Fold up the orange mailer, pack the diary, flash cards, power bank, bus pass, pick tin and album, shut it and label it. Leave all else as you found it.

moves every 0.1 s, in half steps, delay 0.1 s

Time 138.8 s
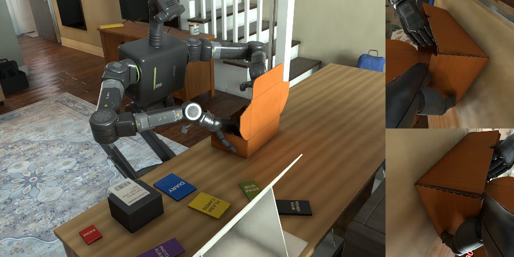C529 R533675531552566446565511575007t515531623i521554623m504552624r487552622l472554609e419640518 L570674579545581462563502578015t516453622i520422625m504424624r488422622l472418610e575635691

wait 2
Lr500499500
Lt505475486
hold
Lr500501500
Lt505477488i501510499m500504500
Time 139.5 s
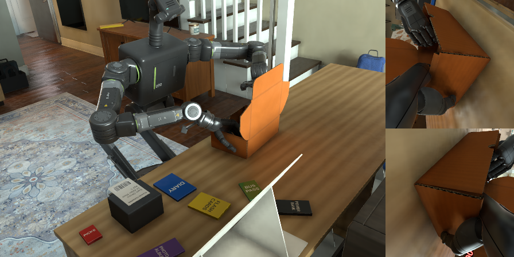C529 R533675531552566446565511575007t515531623i521554623m504552624r487552622l472554609e419640518 L570674579544582462563503578015t515453623i520422625m504424624r488422622l472418610e575635691

L491504495496502488500t505482492i501506499m500502500
Rt500506498 L492508497495504474500t504486494i500504500r500499500
L492514497496504470500t503488495i500503500m500501500
L493522495501502474500t502490496i500502500m500500501
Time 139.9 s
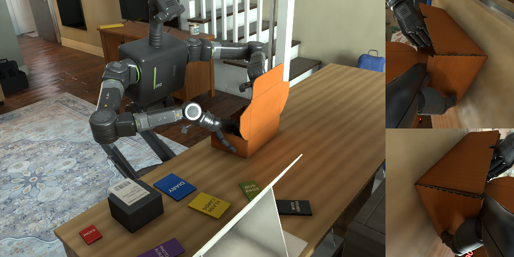C529 R533675531552566446565511575007t515531623i521554623m504552624r487552622l472554609e419640518 L570674579551576460563498577016t517454623i521421625m504424624r488423622l472418610e575635692

Rt500506499 L495524495502502482500t501491497i500502500m500499501l500499500
L496524497t498491496i500500499m500498500
Li500499500
Lt499490496
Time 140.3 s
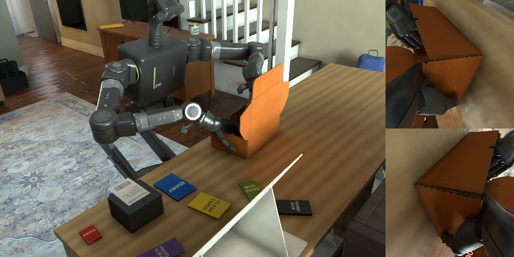C529 R533675531552566446565511575007t514531623i521554623m504552624r487552622l472554609e419640518 L569674579557572461563492577019t517456624i521421625m504422625r488422622l472418610e575636690

Lt499491496
Lt500491497
Ll500499500
L500518500492502499500t500495498
L500514500483502508500t500499500l500501500e495504525
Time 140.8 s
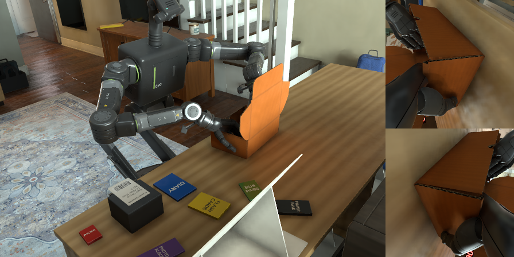C529 R533675531552566446565511575007t514531623i521554623m504552624r487552622l472554609e419640518 L569674579557573461563492577021t516457624i521420625m504422624r488422622l472417610e575636690

L500508498476502517500t500501500i500499500m500499500r500499500l500499500
L500502500472502520500i500498500m500498500r500498500
L500496500471502522500t500499499i500498500m500497500r500497500l500497500
L500492500471502524500t500498498i500498500m500497500r500496500l501499500
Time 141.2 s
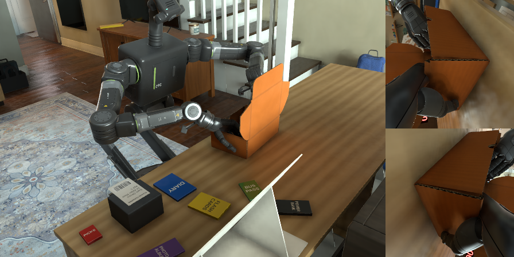C529 R532675531552566446565511575007t514531623i521554623m504552624r487552622l472554609e419640518 L568674578547574451563511577030t516463625i520416625m504420624r488421622l472416610e574636694

R498518498495498495500 L500490500475502522500i500499500m500497500r500498500l500498500
L498492500483502512500r500501500l500501500
Lt500495498r500503500l500502500
Lt499500499i501500500m500501501r500502500l501500500
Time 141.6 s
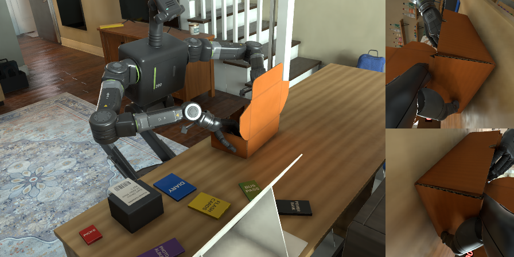C529 R533675531552566446564511576007t514531623i521554623m504552624r487552622l472554609e419640518 L568672578538571441561529574035t516466625i521414625m504417624r488420622l472416610e572637700

L498502498t499501500m500507501r500505500l500505500
Lt499502500m500511501r500505500l500510500
Lm501500500r500499500l500503500
Lt501490497i499505500m501499499r500497500
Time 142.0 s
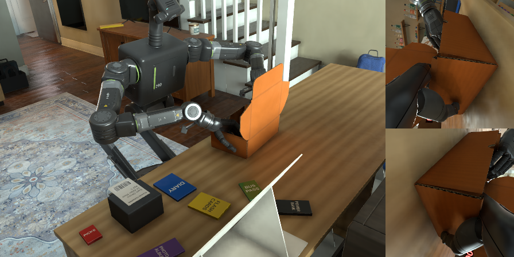C529 R533675531552566446565511576007t514531623i521554623m504552624r487552622l472554609e419640518 L568672577538571441561529573036t515469625i522413625m504421626r488424622l472423610e572637700

Lt502479492i499511500m500501498
Lt503470487i499516499m500507498
Lt504473487i500515498m500508498
L494502497t504475489i500512498m500508499r500502500l500502499
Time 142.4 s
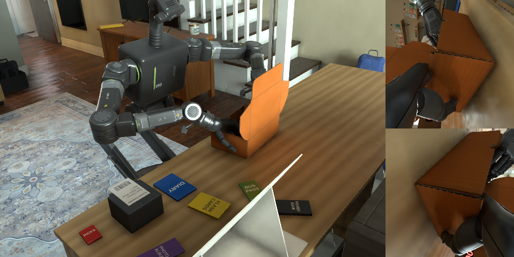C529 R533675531552566446564511576007t514531623i521554623m504552624r487552622l472554609e419640518 L569672578538571441561529574019t515459622i521425625m504425624r488421622l472419610e572637700

L491502495500502498500t504476489m500506500r500504500l500504499
L491502495503502494500t504475489i500508499
L489504495505502491500t505475488i500508498m500506499r500504500l500503500
L489506495507500489500t505474488i500509498
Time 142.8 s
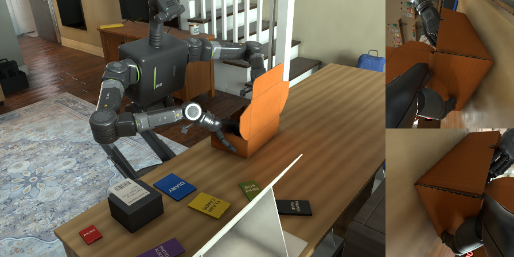C529 R533675531552566446564511576007t514530623i521553623m504552624r487552622l472554609e419640518 L569673578540572443561525575015t515457622i521427625m504427624r488425622l472423609e572637700

L489508493509500489500m500506498r500502500l500502500
L489508493511502489500
Rm501500500 L489510493510502487500
R498518498 L487512494510502485500
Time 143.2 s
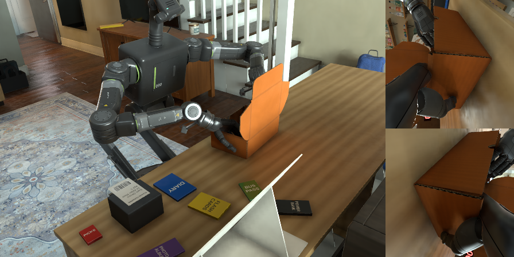C529 R533675531552566446564511576007t514530623i521553623m504552624r487552622l472554609e419640518 L570673579545572448563516576012t515456622i521428624m504428624r488427622l472425609e573637698

L487516494512500484500t504477488
Rt502506499 L487518492514500486500t503477487i499508498
L489520493514500486500
L489520493512502486500
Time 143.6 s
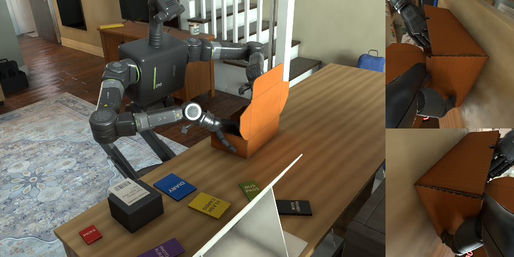C529 R533675531552566446565511576007t515530623i521553623m505552624r487552622l472554609e419640518 L570673579551573454563505577010t515455622i520430624m504430623r488427622l472425609e574636695

L489520493511502489500
hold
Rt501507498
Lt505477488m500502500
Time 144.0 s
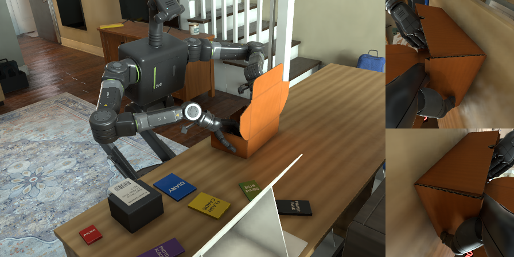C529 R533675531552566446564511576007t515530623i521553623m505552624r487552622l472554609e419640518 L570674579555572458563497578008t514455622i520431624m504432623r488427622l472425609e574636692

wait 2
L491522495507502491500
L493526495512502484500
L496528497514502482500
Rt501506499 L498530498514502484500
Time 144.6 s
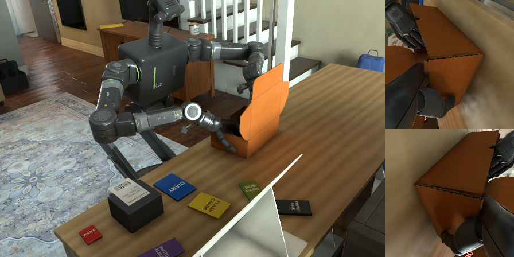C529 R533675531552566446565511576007t515531623i521553623m505552624r487552622l472554609e419640518 L570674579559571462563489577007t514454621i520432623m504433623r488427622l472425609e575635689

L498530498511502489500
L497530496t505477488i500506499m500503500r500502500l500502500
Lr500503500
hold
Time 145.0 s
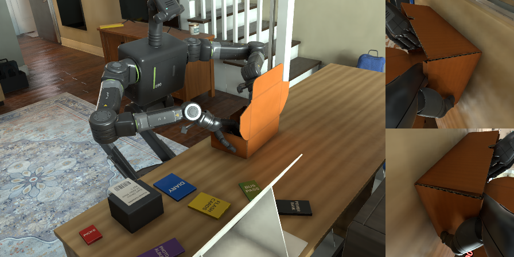C529 R532675531552566446564511576007t515531623i521553623m505552624r487552622l472554609e419640518 L570674579561571465563484576005t513453621i520433623m504434623r488429622l472427609e575635687

hold
L497522496507500505500
L497516496512498515500
L497510496515498522500i501506499
L497504496515498522500
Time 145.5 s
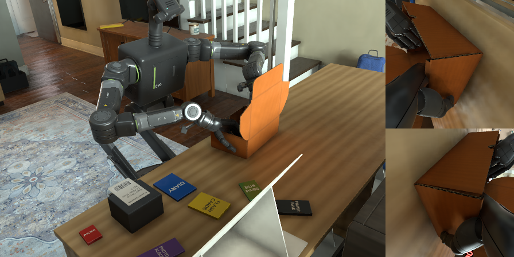C529 R533675531552566446564511576007t515530623i521553623m505552624r487552622l472554609e419640518 L570674579558575468563484576004t512453621i520433624m504434624r488430622l472427609e575634686

L496504497510498515500t506478489i501507498
Li500508498
L492506497502500502500t505478489i500509498m501504499r500501500l500501500
hold
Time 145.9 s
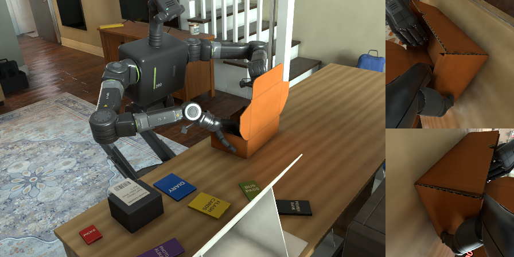C529 R533675531552566446564511576007t515530623i521553623m505552624r487552622l472554609e419640518 L570674579550582474563486577004t513452621i520432624m504432624r488430622l472427609e576632684

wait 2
L492512497491504493500t504483492i500507498m500503499e499500510
L492518497482504486500t504486494i500505499m500502500
L494522497480504485500t503489495i500503499m500501500
L495524495484504486500t503490496i500501500
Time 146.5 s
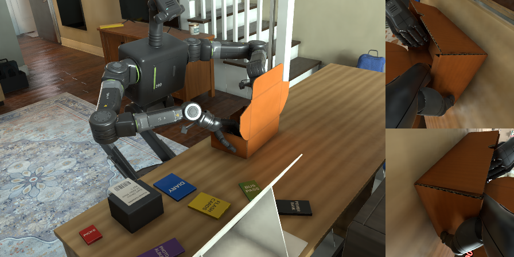C529 R533675531552566446565511576007t515530623i521553623m505552624r487552622l472554609e419640518 L570674579554578469563488577005t513452622i521432624m504433624r488431622l472428609e576633687

L497524494490504489500t503490496i500499500m499500500
L499528494493504491500t503490496m500499500
L501534494493502491500t502490496i500499500
L503538496494502489500t501490496i500499500m500499500
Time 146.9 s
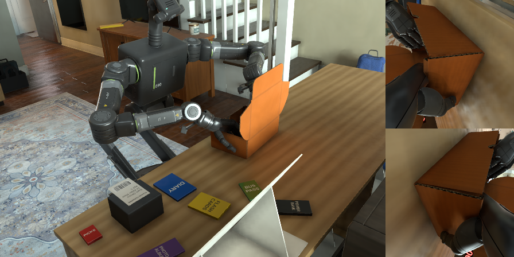C529 R532675531552566446564511576007t515531623i521553623m505552624r487552622l472554609e419640518 L570674578558572462563490577008t515455623i521431624m504433624r488431622l472428609e575635689

hold
Lt501489496
Lt501489496
L506536499495504493500
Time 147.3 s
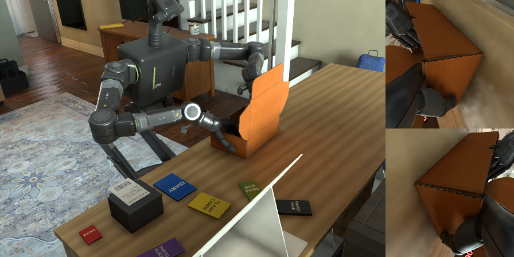C529 R532675531552566446565511575007t515530623i521553623m505552624r487552622l472554609e419640518 L570674578559571461563490577011t515457623i521430624m504432624r488431622l472428609e575636689

hold
hold
R502518498
hold
L506534499t502486495i500501500
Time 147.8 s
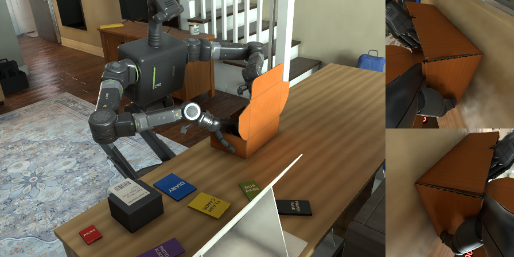C529 R532675531552565445565511575008t515530623i521553623m505552624r487552622l472554609e419640518 L570675578559571461563490577011t515457623i521430624m504432624r488431622l472428609e575636689

L506524501496502499500t503477489i500507499m500503499
L505516505497502504500t504472486i500509498m500505499
L505508505496502513500t505471485i500510498m500506499l500501500
L503502508497502523500t505471486r500502500l500502500
L501498506502504530500i500509498m500505499l500503500
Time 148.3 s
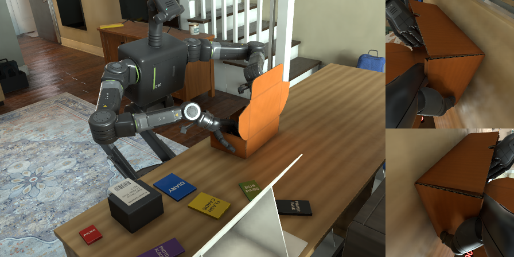C529 R532675531552566445565511575008t515530623i521553623m505552624r487552622l472554609e418640518 L570675578554576463563494578004t514453622i521434624m504434624r488431622l472428609e575635690

L499498506504504530500i500511497m501508498r500503500
L498498502503502520500m501509497r500505499
Li499512496
Lr500506498l500501500
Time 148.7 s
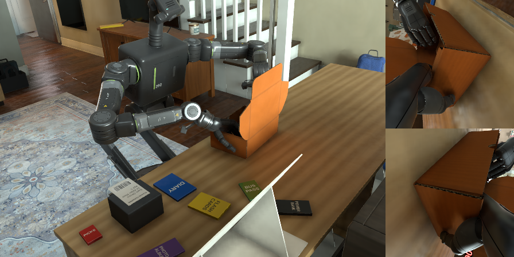C529 R532675531553565446564511576007t516531623i521553623m505552624r487552622l472554609e418640518 L570674580540584464564503577004t514451623i521433625m504432624r487432622l472431609e575634691

L498504500500500498500
L496508501496500486500
L496514501490500473500
L496518499492500469500
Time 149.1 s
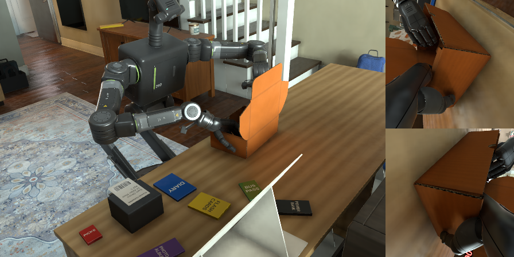C529 R532675531553565446564511576007t516531623i521553623m505552624r487552622l472554609e418640518 L570675580543583463564501577003t514452623i521433624m504433624r487433622l472431609e575634691

L498522498496500472500
L500530498499502476500i500510497r501503499e499506496
Rm500499499 L502534498497502480500t504472485m500506498r501503499
L504536499498504484500
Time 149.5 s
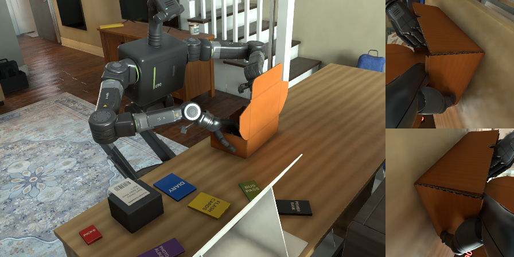C529 R532675531553565446564511576007t516531623i521553623m505552624r487552622l472554609e418640518 L570674579556573461563493577004t516453623i521434624m505434624r487435621l472432609e575634691

hold
hold
hold
hold
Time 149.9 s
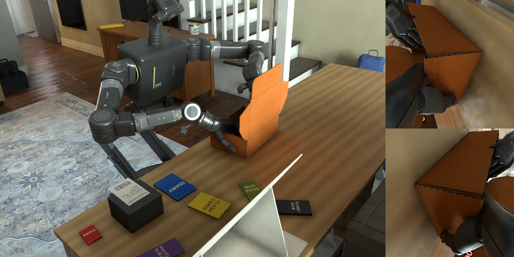C529 R532675531553566446564511576007t515531623i521554623m505552624r487552622l472554609e419640518 L570674579558572462563490577004t515453623i521434624m505434624r488435621l472432609e575634690

hold
hold
hold
hold
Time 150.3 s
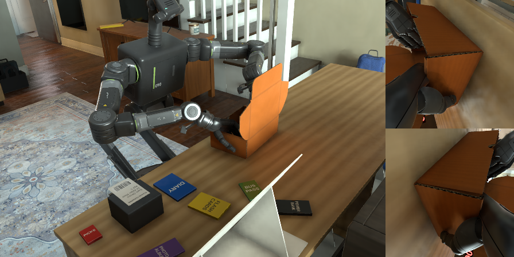C529 R532675531553566446564511576007t515531623i521553623m505552624r487552622l472554609e419640518 L570674579558572462563490577004t515453623i521434624m505434624r488435621l472432609e575634690

Ri500499499 L504530499493502491500t503475487i499507498m500504498
L504526497t503478489i499505499m500503499r500501500
L503522496491502491500t502480491i499504499
L501518496t502482491m500502499
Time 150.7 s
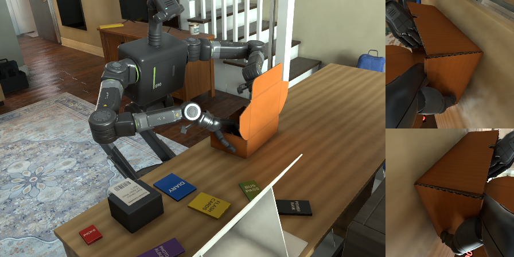C529 R532675531552566446564511576007t515531623i521553623m505552623r487552622l472554609e419640518 L570674579558572462563490577004t515453623i521434624m505434624r488435621l472432609e575634690

Lt502483492i500503499
Rm500499500
Lt501483493i500502500
Lt500484493
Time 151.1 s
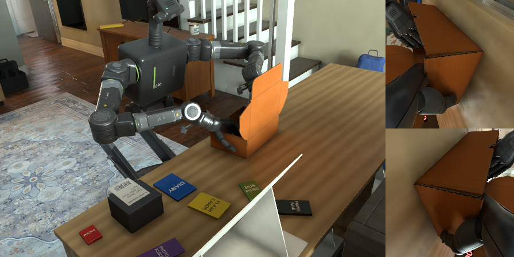C529 R532675531552565446564511576007t515531623i521553623m505552624r487552622l472554609e418640518 L570674579559571461563491577005t517454624i521434624m505434624r488435621l472432609e575634690

L503524496495502491500
Rt501506498 L503526496496502488500m500501500
L505530495498502488500
L505534495498502488500
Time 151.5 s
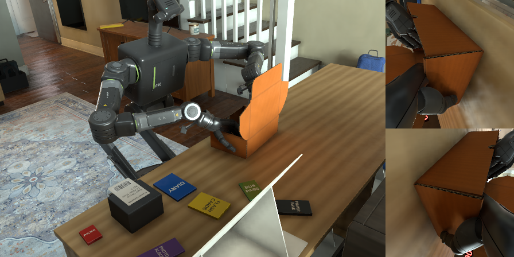C529 R532675531553565446564511576007t515531623i521553623m505552624r487552622l472554609e418640518 L570674579560570461563490577005t517454624i521434624m505434624r488436621l472432609e575635690

Lr499500500
Lt499484494
L508534497
hold
Lt500484493
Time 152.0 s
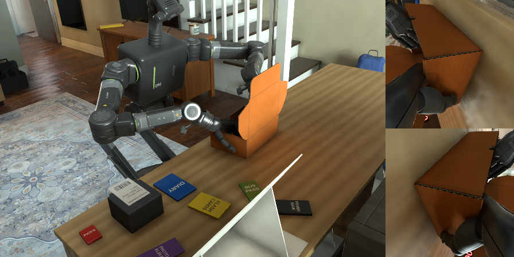C529 R532675531553565446564511576007t515531623i521553623m505552624r487552622l472554609e419640518 L570674579561569461562489577005t517455624i521434624m505435624r487436621l472432609e575635689

hold
hold
R502522498t501505499i499500501 L508536497t500485494i500501500r500499500
R502526498 L508538497t500486494
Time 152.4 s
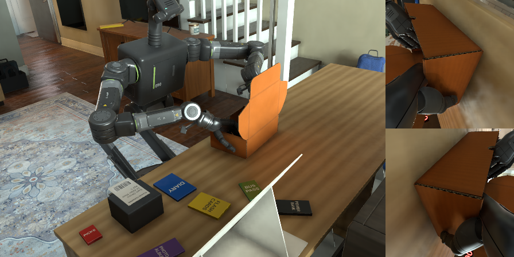C529 R532675531553565446564511576007t516531623i521553623m505552624r487552622l472554609e419640518 L570674579561569461562489577005t517455624i521434624m505435624r487435621l472432609e575635689

R500528498 L508540497t499487495i500500499m499500500
R499532496 L508540497
R499534496 L508542497t500487495i500499500r501501500
R499536496t501505499 L508542497
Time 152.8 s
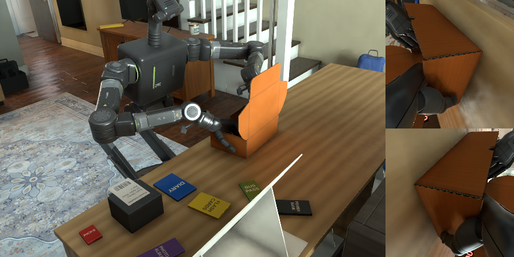C529 R532675531552566446564511576007t515530623i520553624m505552624r487552622l472554609e419640518 L570674578561569461562489577006t516455624i521434624m504435624r487435621l472432609e575635689

R501538496
R501536496
Lt501487495r500499500
hold
L508540499
hold
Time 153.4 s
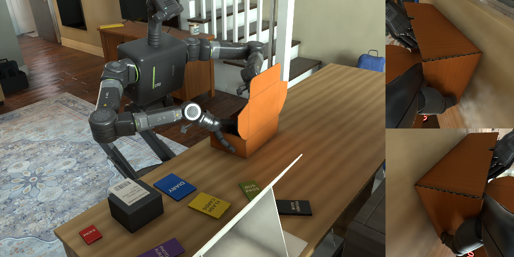C529 R532676532552567447564511576008t514529623i520553624m505551624r487552622l472554609e419640518 L570675578561570461562489578007t515456624i521433624m504435624r488435621l472432609e575635689

hold
R501536492t502512496i500497498m500499499
Rt502515495i500495497m500498499
R499538490t502515495i500496498
R499538490
R498538488
R498540488
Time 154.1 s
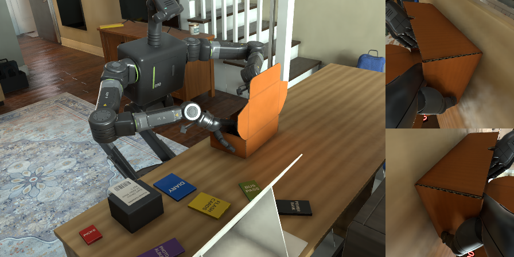C529 R532676532551567446565511576006t514531622i520552623m505551623r487552622l472554609e419640518 L570675578561570462562489578007t515456624i521433624m504435624r488435621l472432609e575635689

hold
hold
hold
R498534488497496490500t502511497i500498499
R496528488500496488500t502509498i500499500m500499500
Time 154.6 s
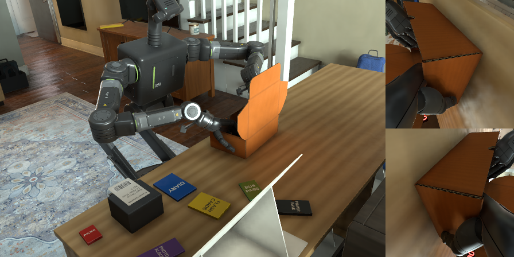C529 R532676531551567446565512575005t514531622i520552623m505551623r487552622l472554609e419640518 L570675578561570462562489578007t515456624i521433624m504435624r488435621l472432609e575635688

R496524486504496485500t502508498
R494520485506496483500t502507498i501500500
R494520483511494478500m499500500
R492524483515494474500t502510498i500499500m500498500l500499500
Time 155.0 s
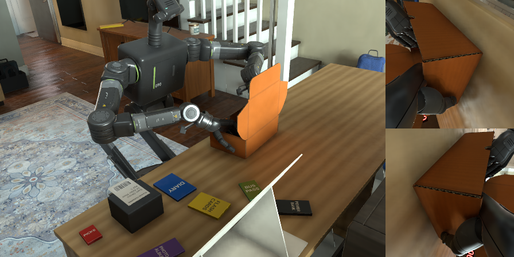C529 R532675532553567448566506575007t515530623i520552623m505551624r487552622l472554609e417641518 L570675578561570462562489578007t515455624i521433624m504434624r488435621l472432609e575635688

R492530483t501511498i499496500m500495500r500496500l500495500
R492536483m500495499r500496499
R494542485497492490500t500511497i500496499m500494498r501497499l501496500
R494544483t500512497i500497499m500495498r501496498l501498500
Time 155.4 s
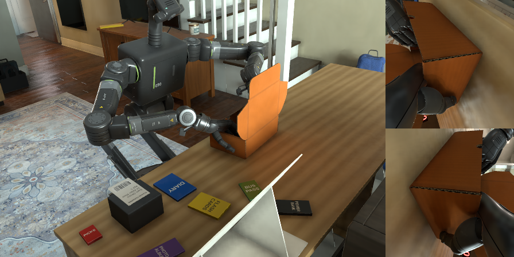C529 R532674531558566452566495575006t516530624i520550624m504550625r487551622l471552609e413642519 L569675578561570462562488578006t515455624i521433624m504434624r488435621l472432609e575635688

R494546483r501497499
Rl501498499
hold
Rt500512497
